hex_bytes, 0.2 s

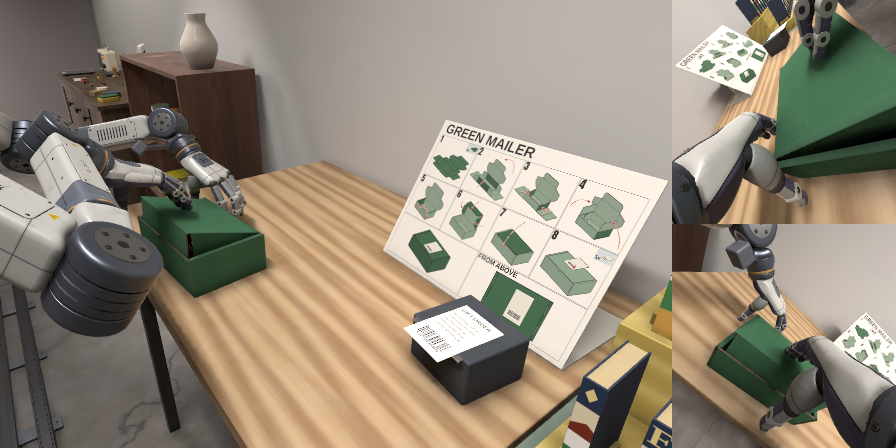R -346 370 788, 12 99 12, 68 -17 71, 96, tips 15 -12 123, 21 106 124, 3 106 125, -13 107 122, -28 103 103. L -283 445 962, 7 100 -5, -86 9 51, 95, tips 15 11 123, 21 -94 127, 4 -104 125, -13 -104 122, -28 -103 103. Base. Camera 1293, 0 44 90, 100 0 0

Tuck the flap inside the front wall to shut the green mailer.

7F879488187880D80D000800800800800800800800800800800800800800800800800800800800800800020800800800800800800800800800800800800800800800800800800
